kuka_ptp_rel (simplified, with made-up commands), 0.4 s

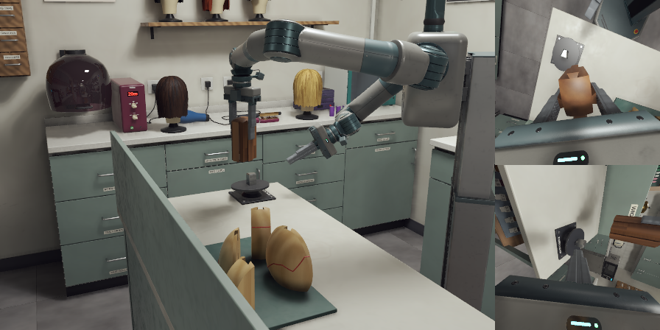R joints 46 26 -91 132 -11 -82 -17, 518 35 140, 77 39 -50, 45 23 87, 0. L joints 105 34 -110 93 -79 78 -54, 651 198 267, 0 0 -100, -94 34 0, 68. Torso joints 844. Base. Camera 94 1742 635, 32 -91 -28, -94 -33 -1

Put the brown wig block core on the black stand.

L: PTP_REL {A1 -2.14, A2 -6.08, A3 2.44, A4 -2.84, A5 -0.61, A6 0.35, A7 -11.96}
L: GRIP(56.1)
